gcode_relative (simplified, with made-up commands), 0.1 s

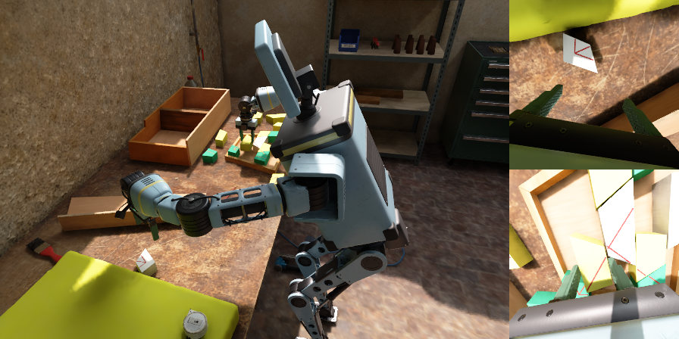R 494 -540 84, 0 0 -100, -100 5 0, 50. L 650 261 131, 0 1 -100, 87 -50 0, 110. Base. Camera 5 1037 1007, 23 -79 -56, -97 -25 -3

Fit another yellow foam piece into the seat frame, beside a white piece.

T1 G91 G1 X-0.1 Y0.0 Z-4.4 A0.0 B0.0 C0.0 S50.1
